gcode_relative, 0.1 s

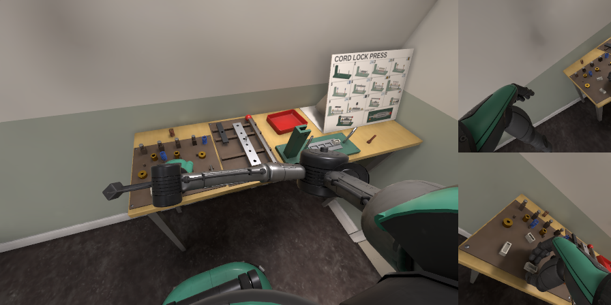R 416 28 21, 0 0 -100, 100 -10 0, 25, tips 15 27 125, 24 66 125, 6 67 126, -10 40 66, -22 39 59. L 351 349 370, 0 0 -100, -100 0 0, 96, tips 15 12 123, 21 -106 124, 4 -106 125, -13 -107 122, -28 -104 102. Base. Head -18 42. Camera 144 -26 480, 60 -23 -77, -31 -95 5

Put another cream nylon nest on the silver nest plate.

T1 G91 G1 X0.0 Y0.0 Z0.0 A0.0 B0.0 C0.0 S21.8
T1 M100 (thumb) -0.1 3.1 0.0
T1 M100 (index) 0.0 -2.0 0.0
T1 M100 (middle) 0.0 -3.0 0.0
